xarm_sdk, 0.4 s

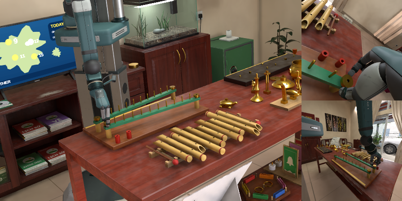R 487 308 871, 0 0 -100, 83 56 0, 18, tips 15 24 124, 16 69 125, 7 45 69. Base. Camera 1891 1069 1551, -87 -34 -36, -33 94 -10
arm.set_servo_cartesian([486.7, 308.0, 871.2, -179.9, 0.0, 124.1])
arm.set_gripper_position(155)
arm.move_thumb(15.2, 24.1, 124.2)
arm.move_index(16.0, 68.8, 124.9)
arm.move_middle(6.6, 44.5, 69.3)
base.move(0.0, 0.0, 0.0)

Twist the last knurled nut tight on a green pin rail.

arm.set_servo_cartesian([486.9, 307.9, 871.3, -179.9, 0.0, 124.2])
arm.set_gripper_position(19)
arm.move_thumb(0.8, 35.8, 123.6)
arm.move_index(29.9, 58.1, 124.4)
arm.move_middle(6.6, 44.5, 68.5)
